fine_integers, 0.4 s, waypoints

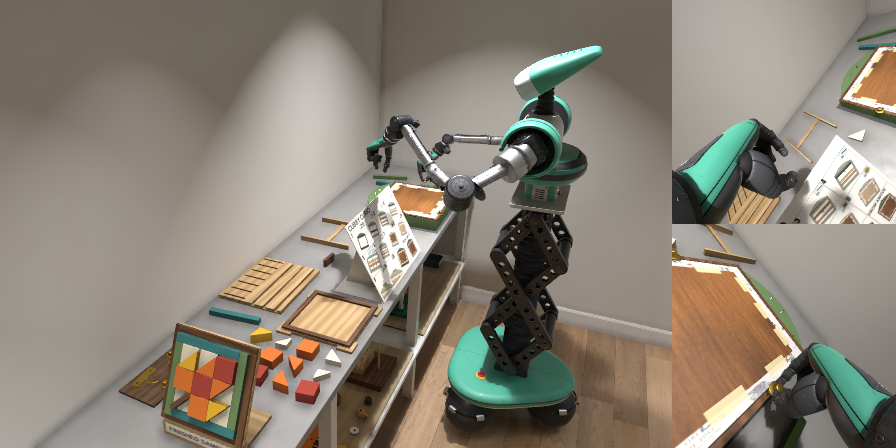R 542 -407 99, 0 1 -100, 92 39 0, 2, tips 16 34 124, 16 57 126, 6 45 63, -10 43 56, -22 42 51. L 531 245 372, 0 0 -100, -92 39 0, 14, tips 15 -27 125, 15 -67 125, 6 -43 74, -10 -40 66, -21 -39 59. Base. Camera -157 2108 1089, 38 -82 -43, -91 -42 0
54195,-40662,9868,-17251,-26175,-64,223,1565,3354,12444,1624,5684,12630,634,4469,6283,-1026,4283,5552,-2192,4160,5061,53087,24492,37171,17376,-26139,4,1356,1512,-2664,12464,1531,-6707,12533,607,-4333,7418,-1000,-4015,6606,-2115,-3875,5925,0,0,0

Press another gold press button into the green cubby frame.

53938,-40858,8110,-17243,-26170,-66,15,1673,4642,12051,1812,4424,12201,632,4471,6276,-1062,4232,5604,-2149,4158,5064,53094,24484,37153,17382,-26135,-1,1341,1507,-2625,12480,1518,-6664,12528,598,-4348,7445,-1006,-4024,6609,-2083,-3863,5918,-1,-7,0
